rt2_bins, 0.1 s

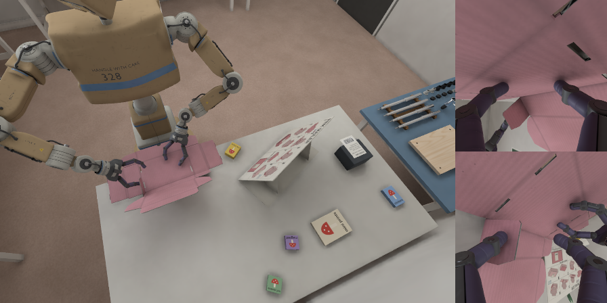R 412 -101 79, 11 66 -74, -74 55 38, 62, tips 0 -40 146, 0 38 146. L 360 52 17, 54 -52 -66, 70 72 0, 60, tips 0 39 146, 0 -38 146. Base. Camera 918 99 1023, -44 20 -88, 37 93 2

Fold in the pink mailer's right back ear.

0 132 139 126 128 128 126 135 128 128 128 128 128 128 128 128 128 128 128 128 130 128 128 128 128 128 128 128 128 128
